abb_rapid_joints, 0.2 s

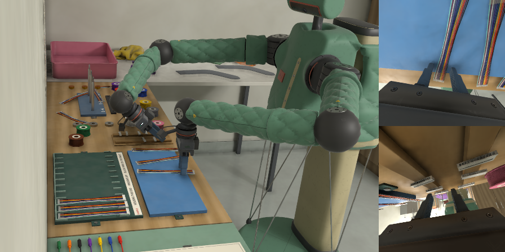R joints 83 24 -97 88 -49 97 -108, 668 24 809, -76 10 -64, -13 -99 0, 45. L joints 96 61 -106 121 86 -79 51, 654 301 807, 0 0 -100, -14 -99 0, 41. Torso joints 549. Base. Camera 1077 1687 1545, -28 -89 -37, -96 26 9
T_ROB_R: MoveAbsJ [83.5,24.0,-96.5,88.2,-48.9,96.7,-108.5], vmax, fine, tool0;
T_ROB_R: g_MoveTo 44.7;
T_ROB_L: MoveAbsJ [95.7,61.3,-105.7,120.6,86.3,-79.3,51.4], vmax, fine, tool0;
T_ROB_L: g_MoveTo 41.0;
Set_torso [549.0];
Set_base [0.0,0.0,0.0];

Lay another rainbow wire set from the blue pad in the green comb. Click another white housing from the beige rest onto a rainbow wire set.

T_ROB_R: MoveAbsJ [83.2,24.0,-96.6,88.3,-49.2,96.5,-108.6], vmax, fine, tool0;
T_ROB_L: MoveAbsJ [95.3,61.2,-105.8,120.4,86.0,-79.0,51.4], vmax, fine, tool0;
Set_base [-0.1,0.0,0.0];
